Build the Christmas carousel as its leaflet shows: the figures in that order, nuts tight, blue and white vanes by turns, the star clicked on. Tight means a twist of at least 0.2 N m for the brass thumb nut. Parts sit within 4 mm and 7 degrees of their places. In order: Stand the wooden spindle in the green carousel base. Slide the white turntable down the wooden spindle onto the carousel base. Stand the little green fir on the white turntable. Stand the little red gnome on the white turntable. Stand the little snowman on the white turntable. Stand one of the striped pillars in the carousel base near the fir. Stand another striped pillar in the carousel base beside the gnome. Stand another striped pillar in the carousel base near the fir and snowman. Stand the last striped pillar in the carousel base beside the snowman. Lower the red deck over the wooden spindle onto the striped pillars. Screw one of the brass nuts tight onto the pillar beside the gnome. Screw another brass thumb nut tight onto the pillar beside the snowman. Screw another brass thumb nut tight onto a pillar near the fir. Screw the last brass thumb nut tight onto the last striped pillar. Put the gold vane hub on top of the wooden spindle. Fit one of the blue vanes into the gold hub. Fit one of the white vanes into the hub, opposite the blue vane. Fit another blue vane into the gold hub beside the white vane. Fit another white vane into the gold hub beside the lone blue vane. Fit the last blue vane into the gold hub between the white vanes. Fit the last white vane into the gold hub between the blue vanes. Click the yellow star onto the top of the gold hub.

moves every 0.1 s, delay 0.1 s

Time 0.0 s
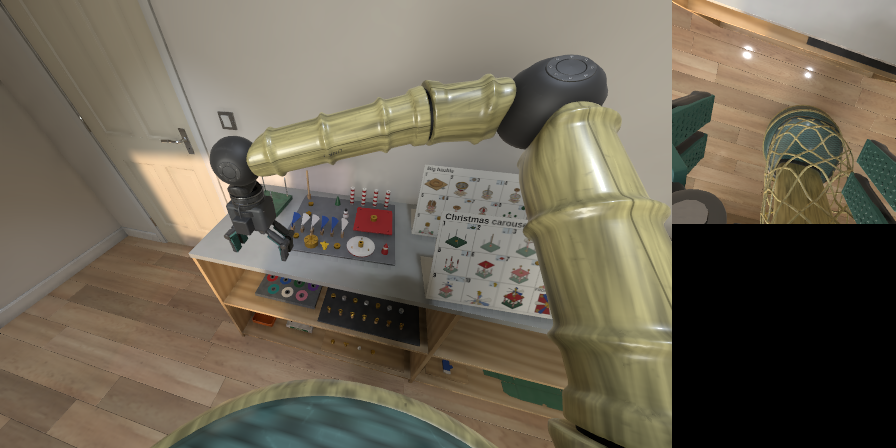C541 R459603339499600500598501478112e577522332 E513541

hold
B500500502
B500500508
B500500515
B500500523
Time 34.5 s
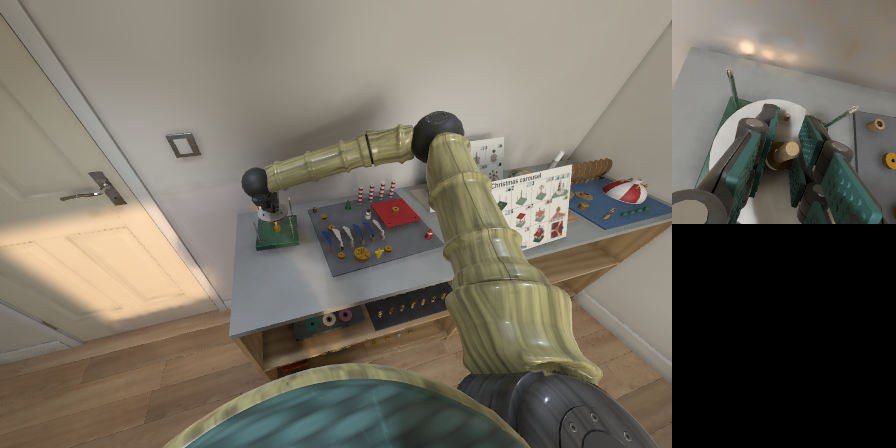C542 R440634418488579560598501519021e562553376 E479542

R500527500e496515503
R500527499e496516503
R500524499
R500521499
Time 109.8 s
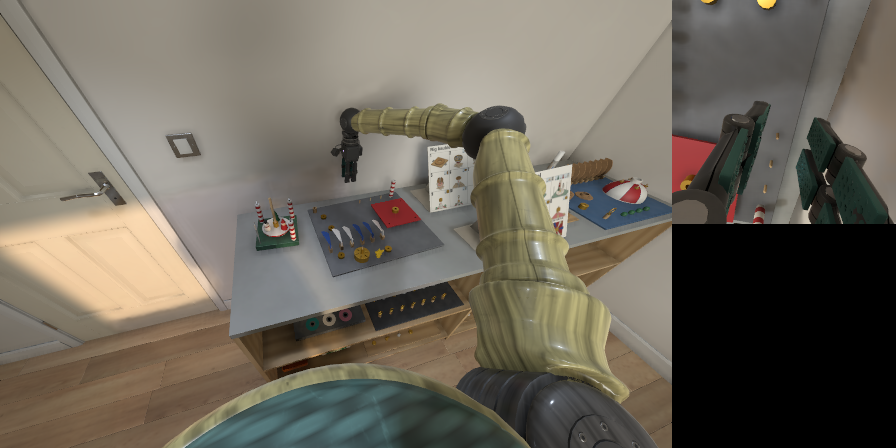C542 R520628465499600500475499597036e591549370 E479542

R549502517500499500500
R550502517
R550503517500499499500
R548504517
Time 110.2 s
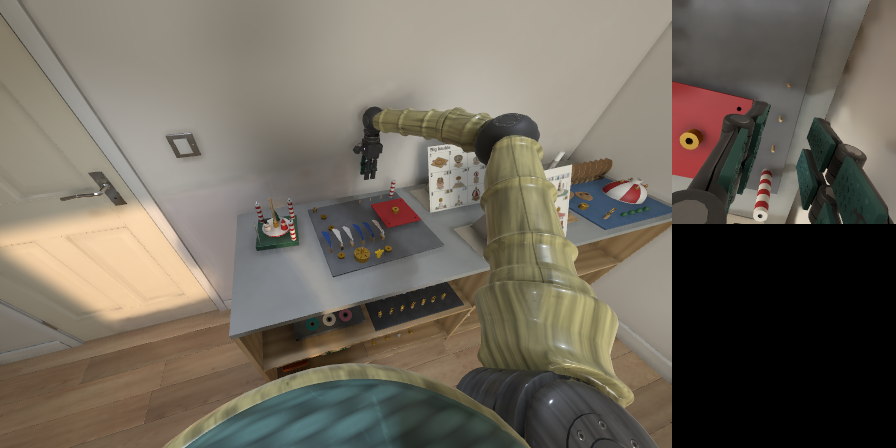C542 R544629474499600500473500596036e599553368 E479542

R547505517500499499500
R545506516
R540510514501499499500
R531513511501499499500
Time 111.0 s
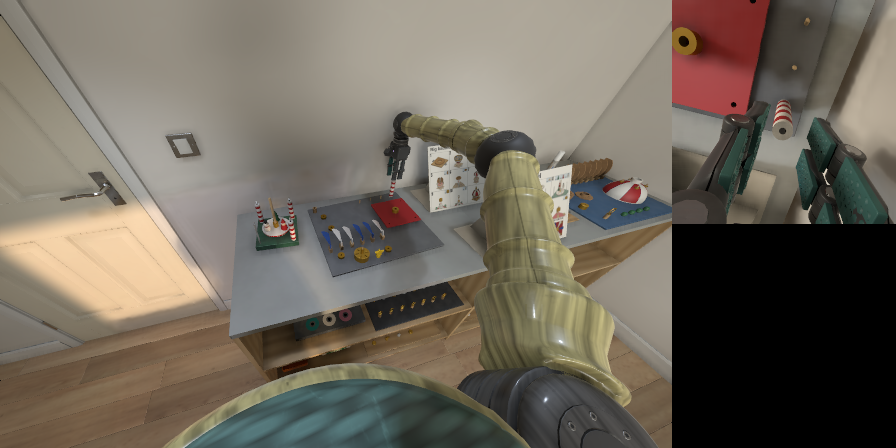C542 R573638484500600500471500596036e601561368 E479542

hold
hold
R500499499
R500505499
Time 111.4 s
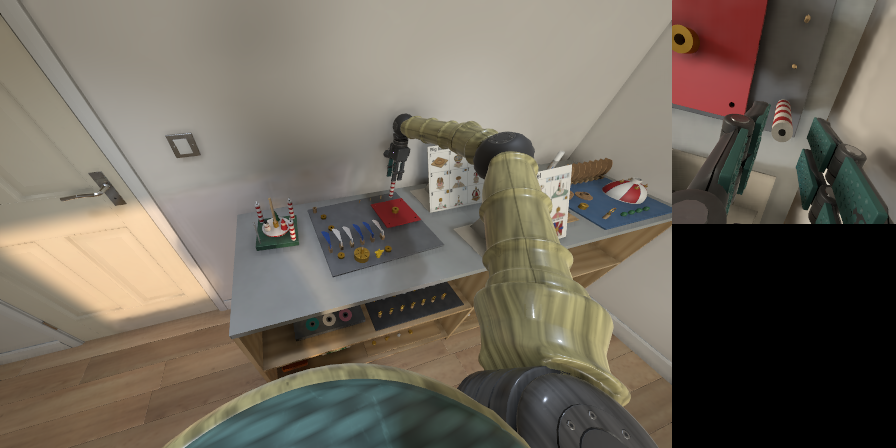C542 R573639484500600500471500596036e601562368 E479542

R500514499
R500522500
R500524500
R499521499
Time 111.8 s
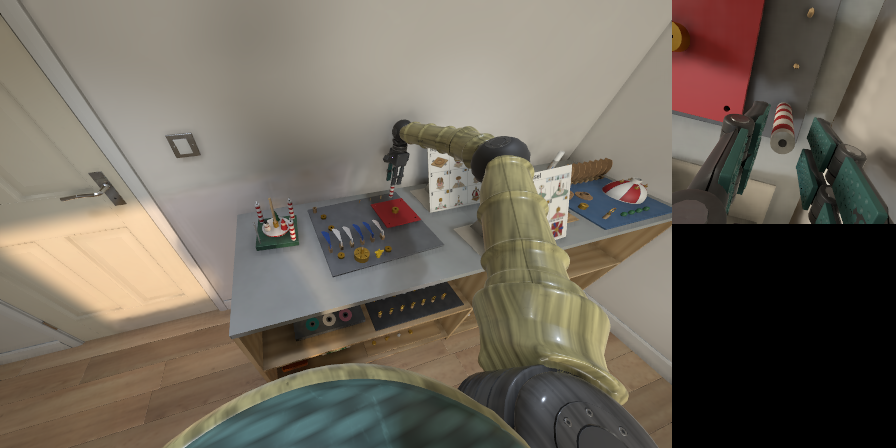C542 R573646484500600500471500596036e601564369 E479542

R499514499
R499507499
hold
hold
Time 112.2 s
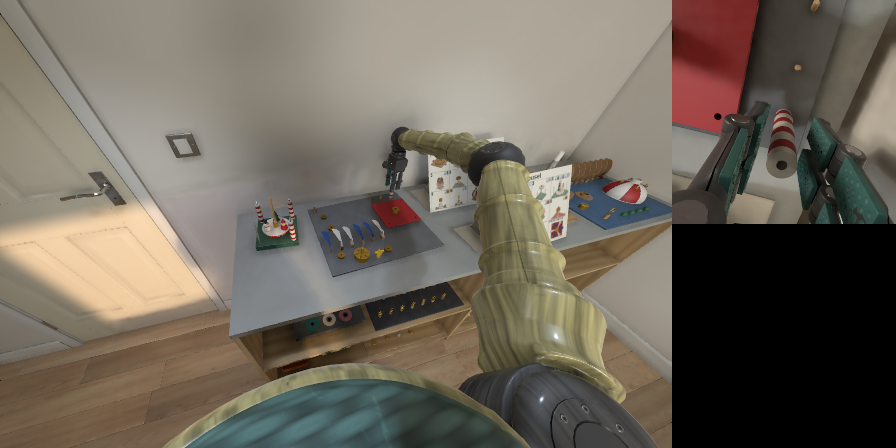C542 R573652484500600500471500596036e600568369 E479542

R499499500500500500474
hold
hold
R500499499
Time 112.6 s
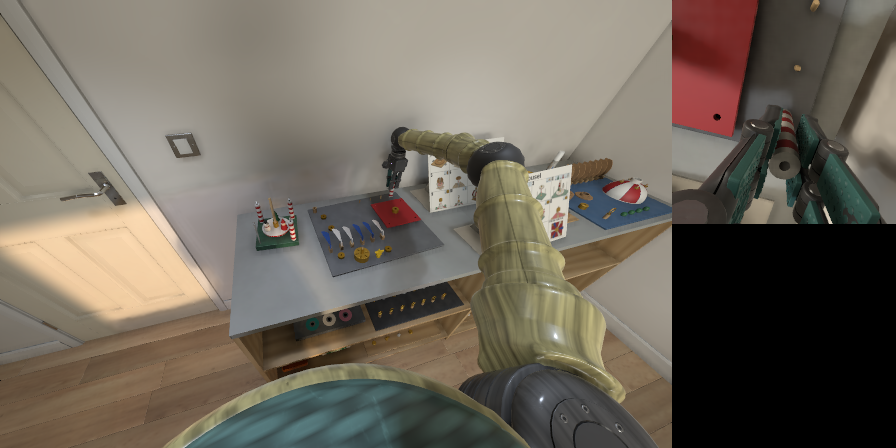C542 R573652484500600500471500596015e600568369 E479542

hold
R500499499500500500495
R499499500500500500504
R499498500
R499496499
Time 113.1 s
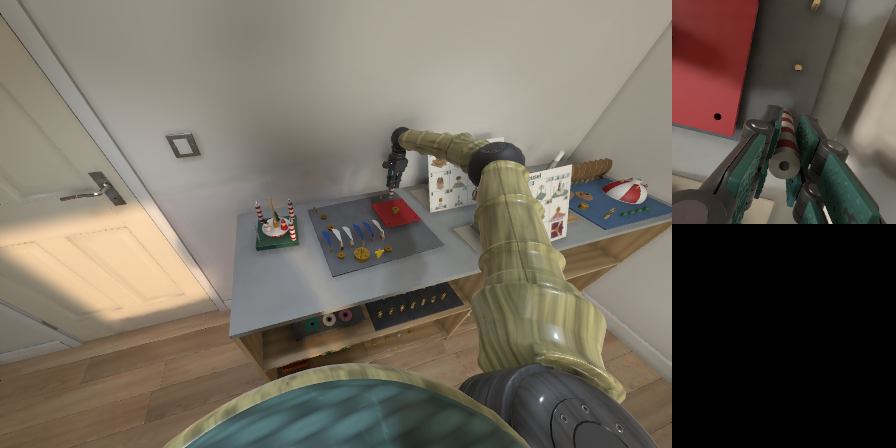C542 R573652484500600500471500596015e600568369 E479542

R500484499
R498472498
R486467492500499500500
R473468484500497500500
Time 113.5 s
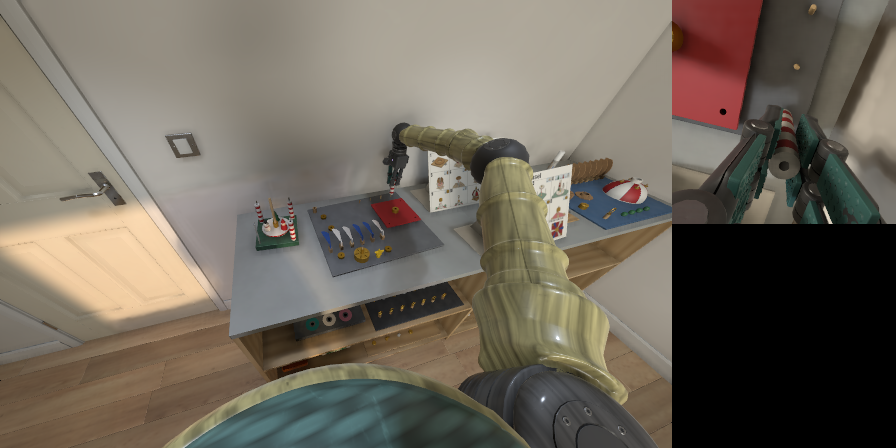C542 R573646484500600500471500596015e601565369 E479542

R463474478500496500500
R457482474499497500500
R453488472499497500500
R452490472499496500500
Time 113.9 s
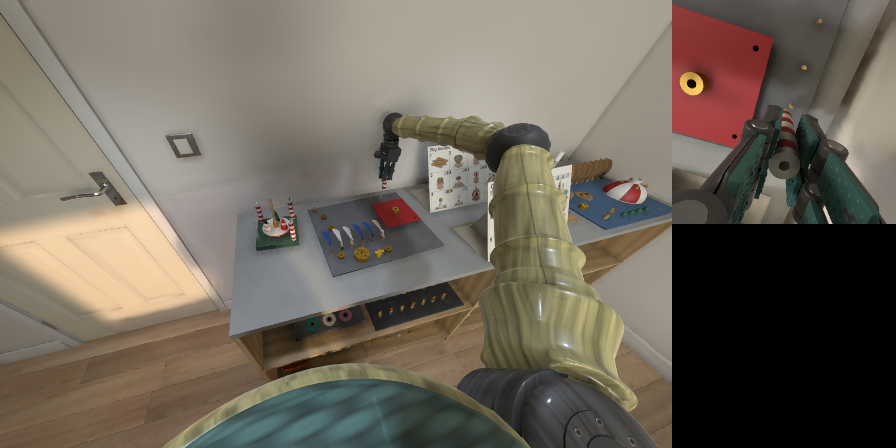C542 R555634473500600501467499594015e605554365 E479542

R453491472499496500500e498492499
R452492471499496500500
R452493472499496501500
R452492472500496501500
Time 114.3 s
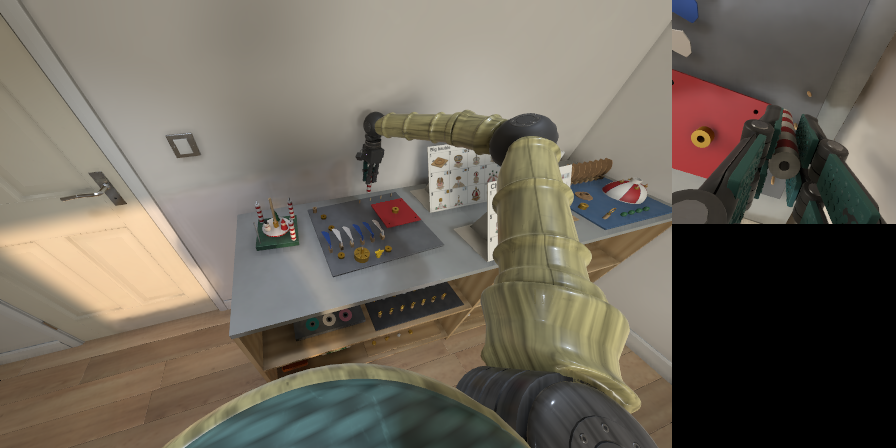C542 R535630461501600500461500592015e603549365 E479542

R452492471500496500500
R452492471500496500500
R452492472499496500500
R453493472499497500500
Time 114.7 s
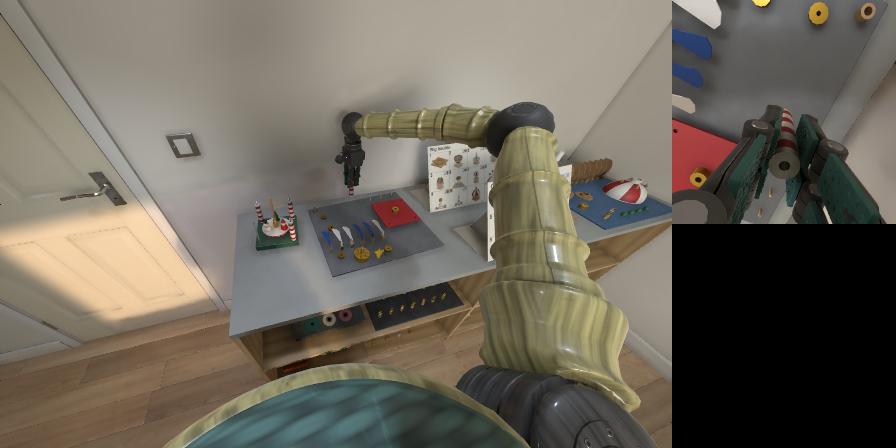C542 R517627450500600501456499590015e599545366 E479542

R452492472499496501500
R452492472500496501500e480494505
R453492472500496500500
R453493472500496500500
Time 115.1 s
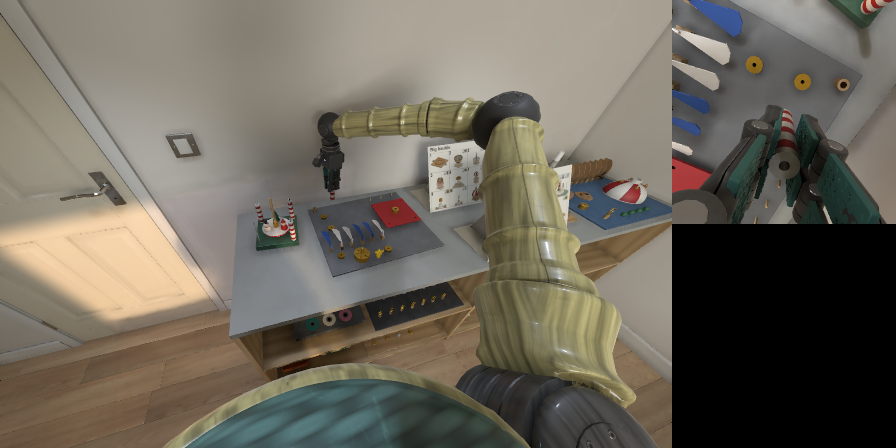C542 R496624438500600500451500587015e590542368 E479542

R453492472500496500500
R452492472499496500500
R452492472499497501500
R453493472500497501500e471495503
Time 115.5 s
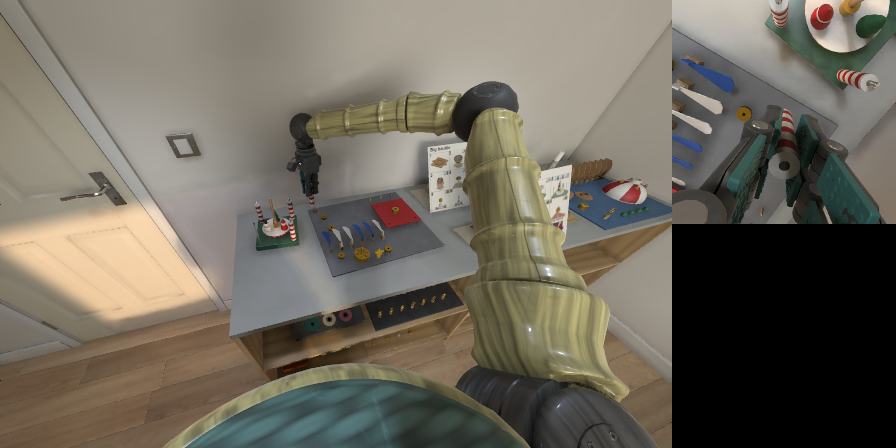C542 R475621426501600500446500584015e578537370 E479542

R453492472500496500500e469496503
R453493472500496500500
R452493472500496501500
R453493472500496501500
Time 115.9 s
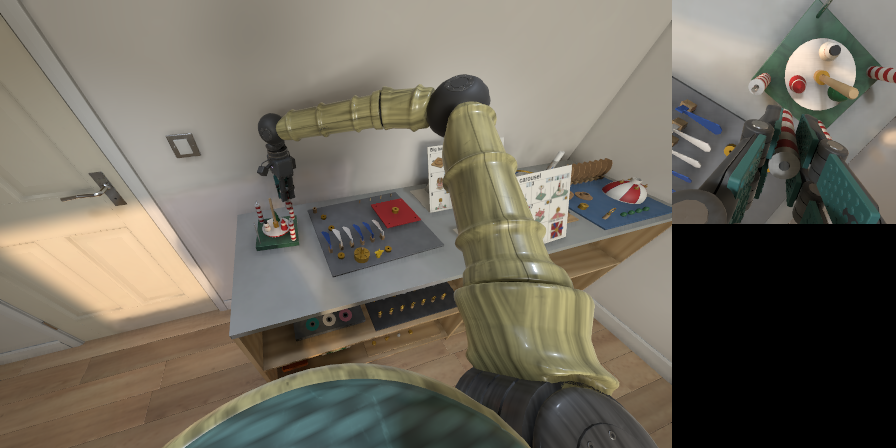C542 R452618412500600500441500580015e560534371 E479542

R455493473500496500500
R456495474500497500500
R462498477500497500500
R470500482
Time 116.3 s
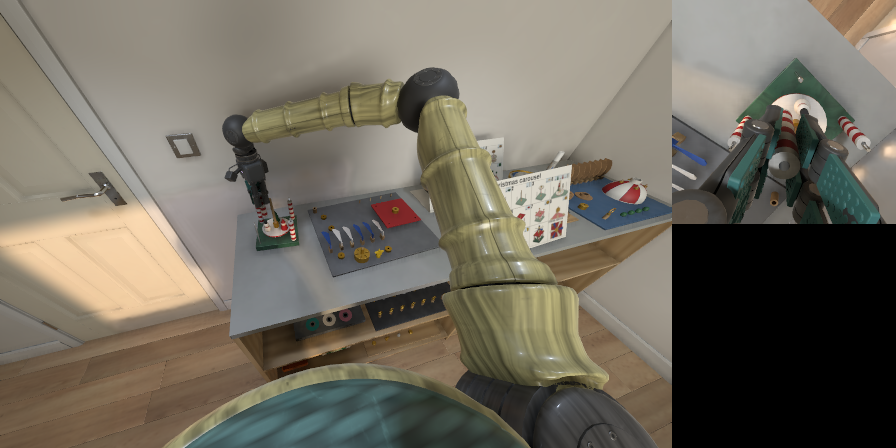C542 R435615401501600500437500577015e547532370 E479542

R481503489500498501500
R490506494
R496504498
R499501499
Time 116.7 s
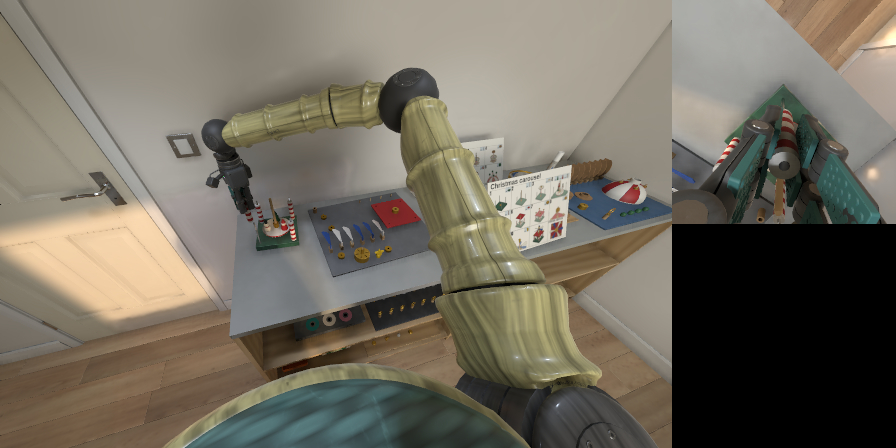C542 R425617396500600500434500576015e539532370 E479542

hold
hold
hold
hold
hold
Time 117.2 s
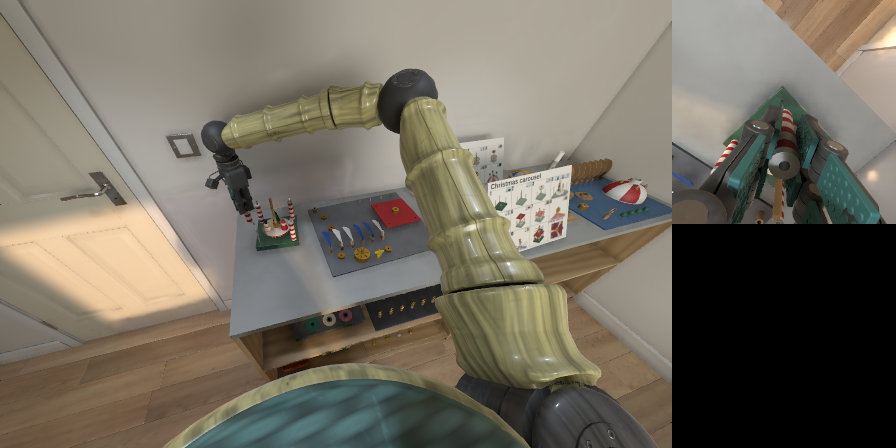C542 R425617395500600500434500576015e539533370 E479542

R501500500
hold
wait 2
R502502502
R505504503500500501500
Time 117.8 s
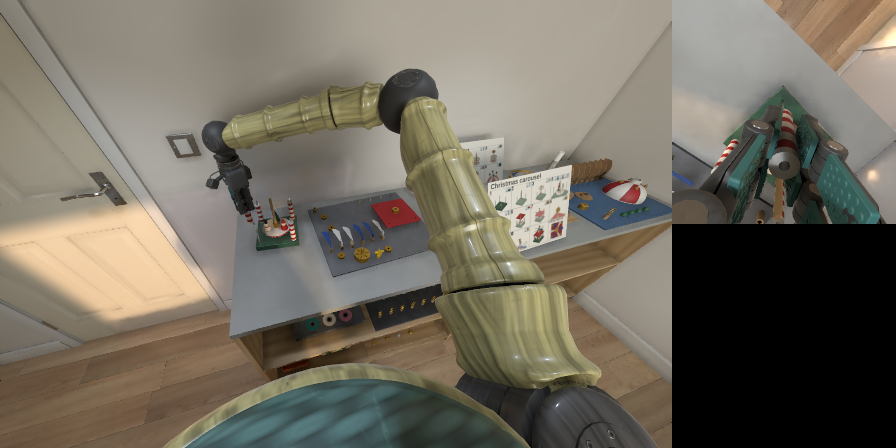C542 R425617396500600500434500576015e539533370 E479542

R506504503500500502500
R505503503
R502504501
R499505500
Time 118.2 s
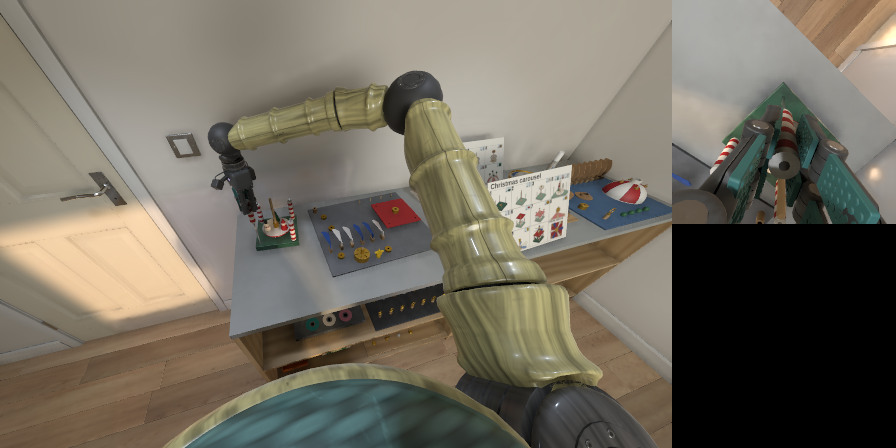C542 R427619397498600500434499576015e542534370 E479542

R499505500e500504501
R500503500e501506502
R500502499e501503501
hold
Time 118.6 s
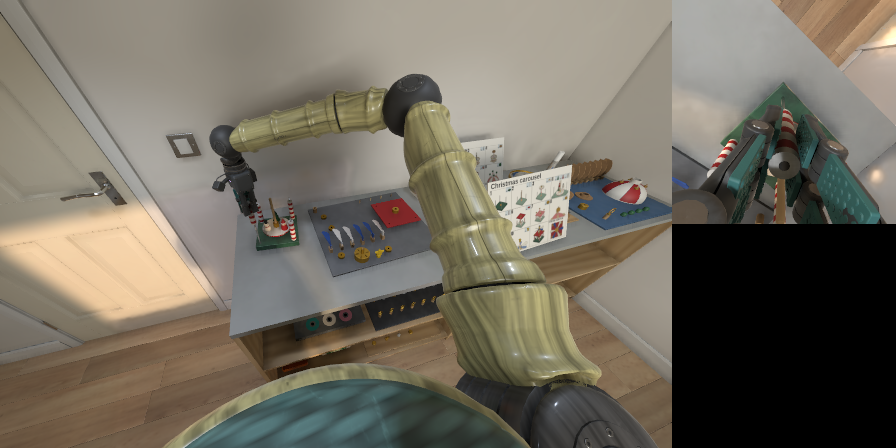C542 R427621397498600500434499576015e542535371 E479542

hold
hold
R500512500
R500524500
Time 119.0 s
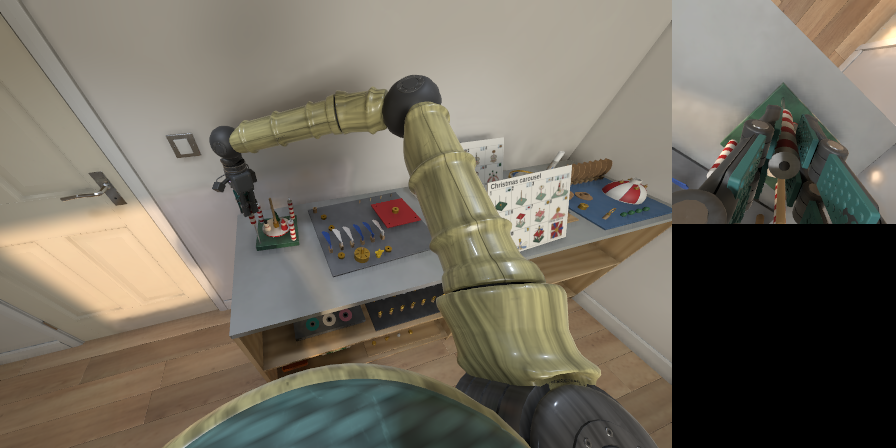C542 R427621397498600500434499576015e542535371 E479542

R500530500
R500529500
R500530499
R500530499
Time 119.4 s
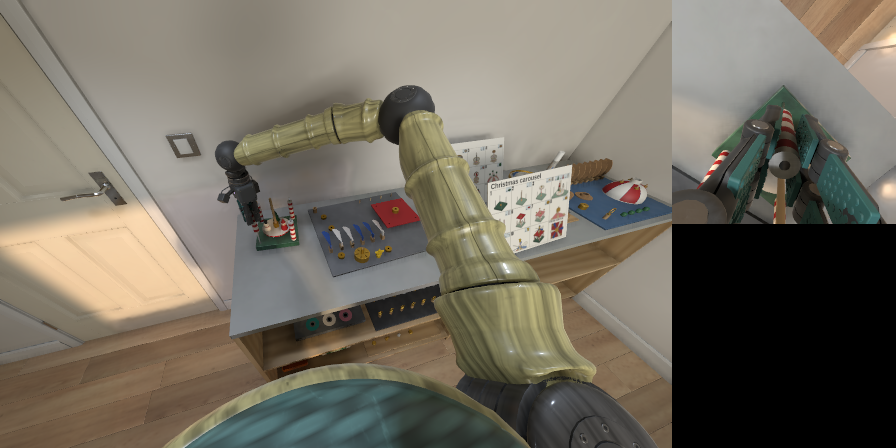C542 R427633397498600500434499576015e540541372 E479542

R500528500
R500525500
R500517500
R501511499
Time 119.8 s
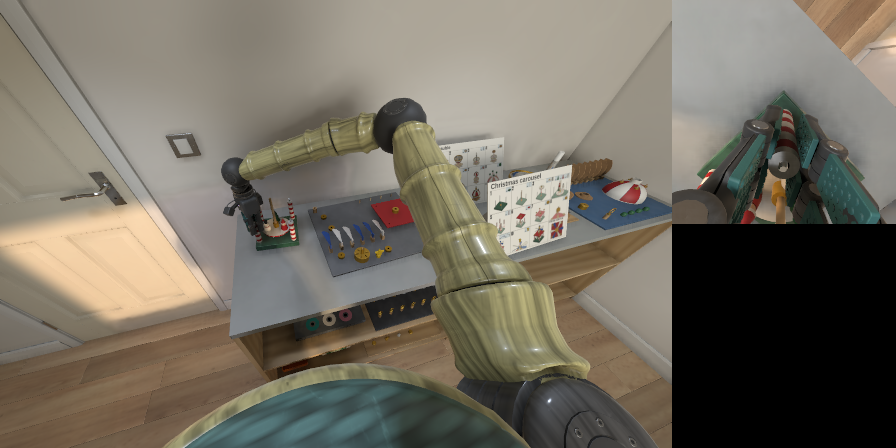C542 R427645397498600500435499576015e539547374 E479542

R500505499
hold
R500502500
hold
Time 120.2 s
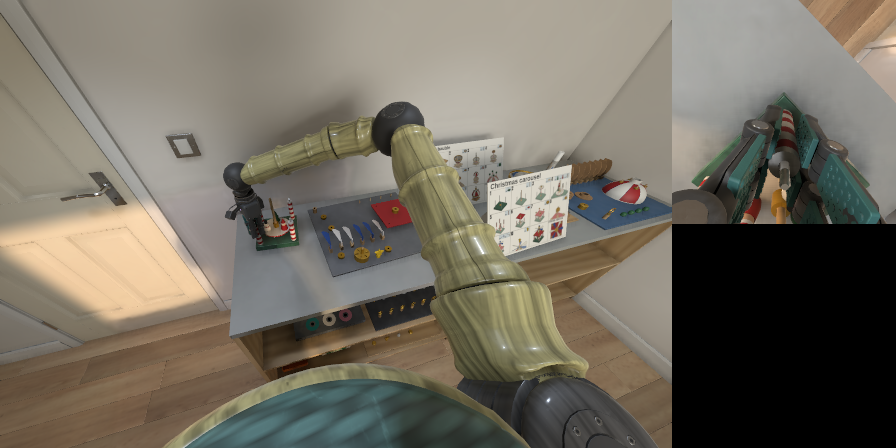C542 R427648397498600500435498576015e538548374 E479542

R500502500500500500515
hold
hold
R500499499
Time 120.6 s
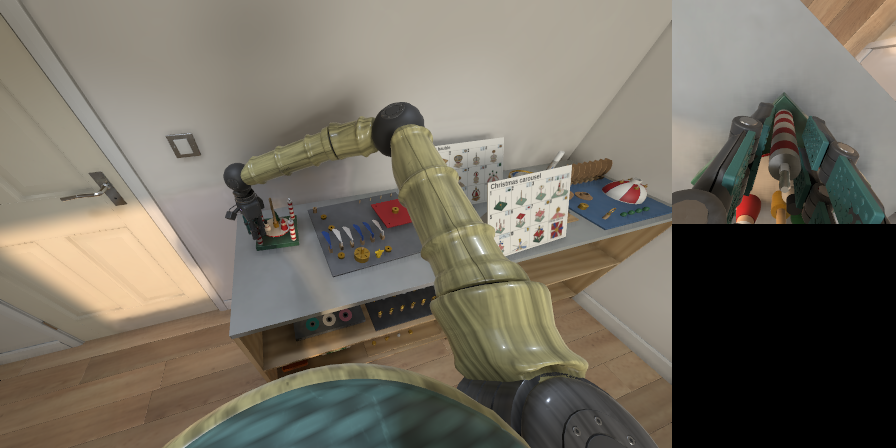C542 R427648397498600500434499576030e538548374 E479542

hold
R500499500
R500496500
R500482500
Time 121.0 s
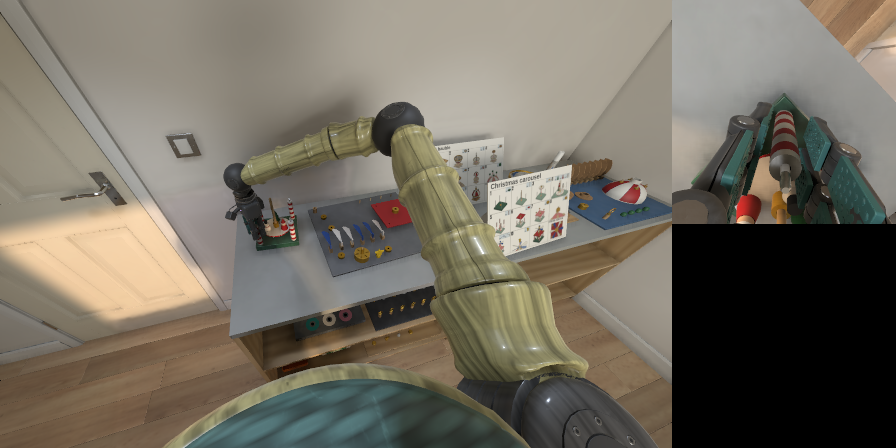C542 R427648397498600500434499576030e538548374 E479542

R501467500
R505455501500499500500e513481496
R510450503500497500500
R517451507500496500500
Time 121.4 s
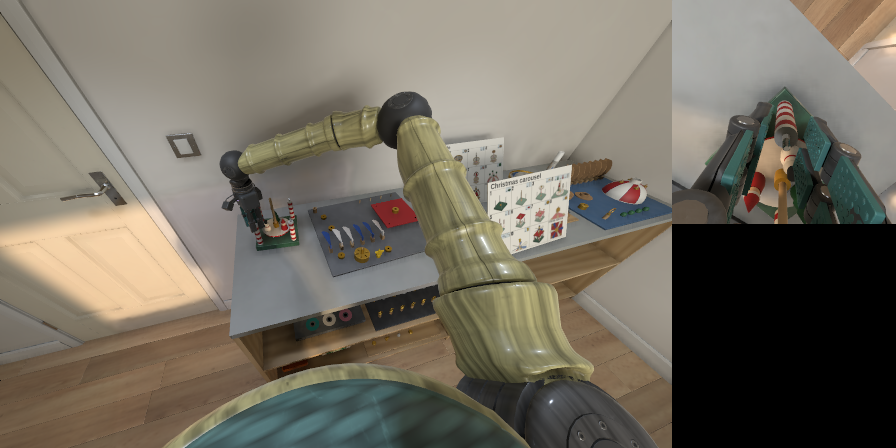C542 R429632398498600501434498575030e544539372 E479542

R525454509500494500518
R535464512499492499500
R543477515499490499500
R548491518500489499500
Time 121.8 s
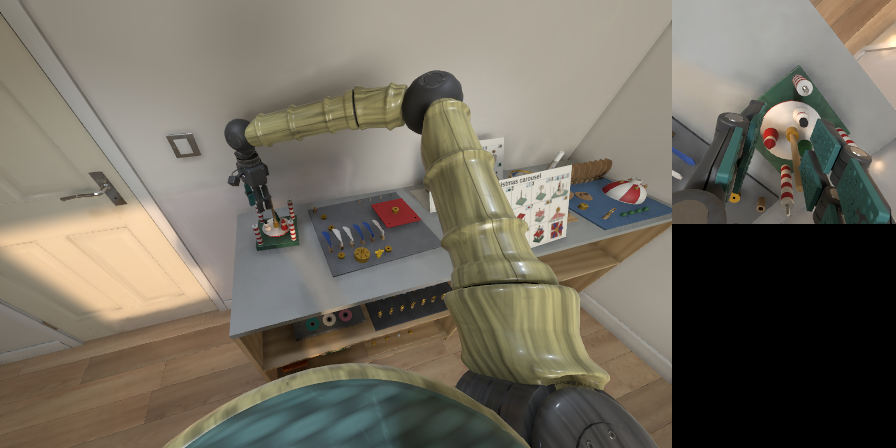C542 R439616401498600501427498569048e554533371 E479542

R550501518500488499500e544508499
R550507517499488499500
R550511517500489499500
R549513517500489500500
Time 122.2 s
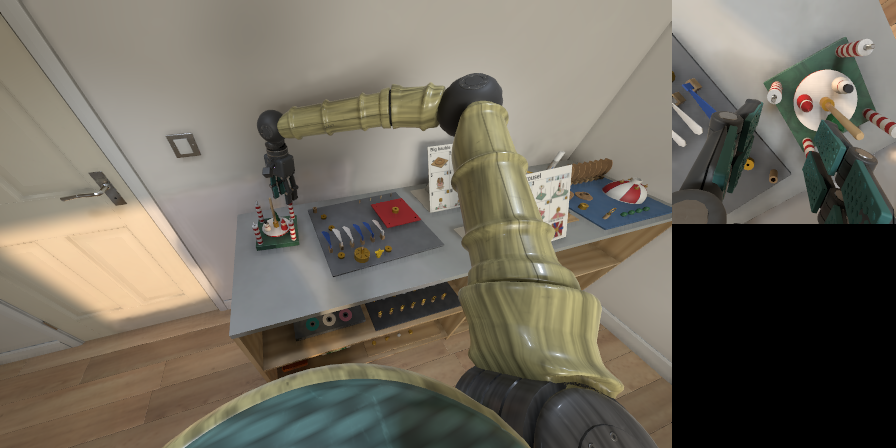C542 R461615409498600500416499555048e573535370 E479542

R549512516500488500500
R550512516500488499500
R550512517500489499500e537514493
R549512517500489499500e536515492
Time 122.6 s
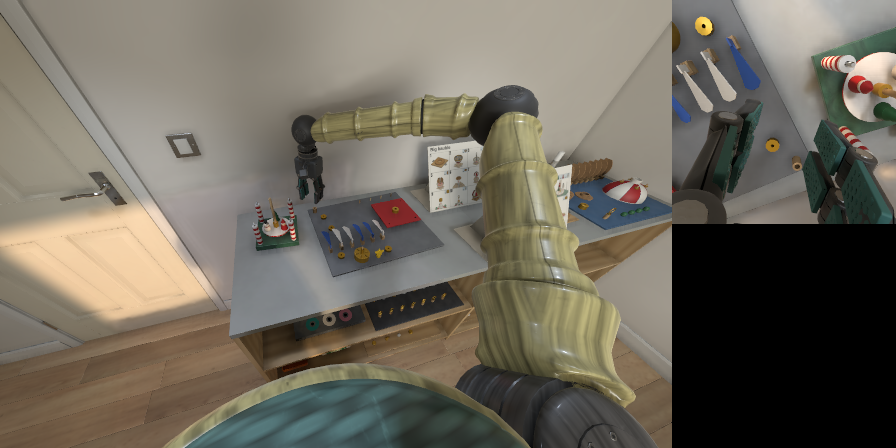C542 R483620416498600501408498539048e591540367 E479542

R549512517500488499500e534515491
R549511517500488499500e533512489
R549511517500489500500
R549511517500489500500
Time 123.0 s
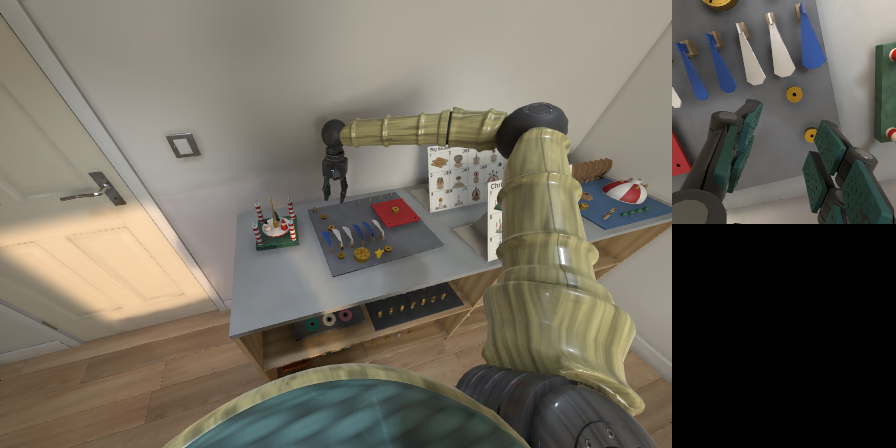C542 R505626424499600500402499522048e606546363 E479542

R549512517500488499500
R549512517500488499500
R549512516500489499500
R549511516500489500500
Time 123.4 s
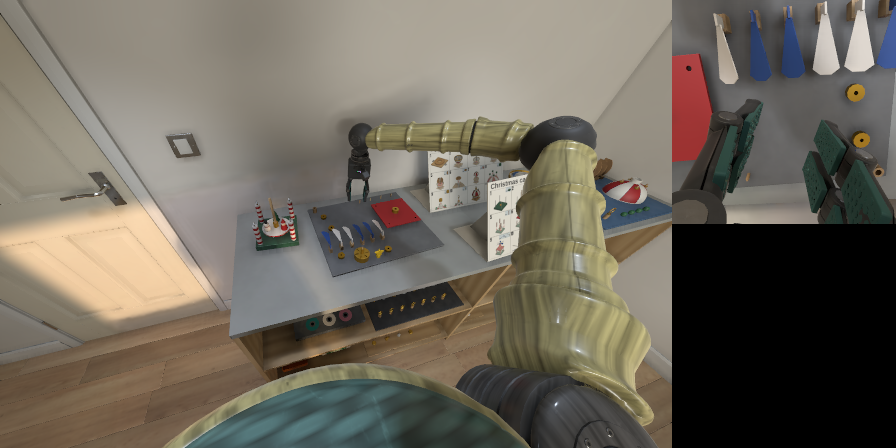C542 R527631432499600500400499504048e619551358 E479542

R549511516500488500500e522515489
R549512517500488499500
R548514517500489499500
R546515516500490499500
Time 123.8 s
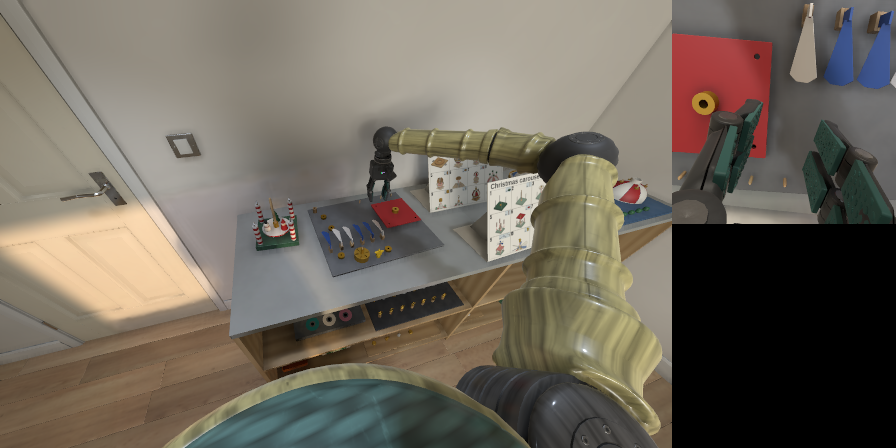C542 R549636440499600500401499486048e628557353 E479542

R542516514500490500500
R534517511501492500500
R525518508501494499500
R514516504500496499500
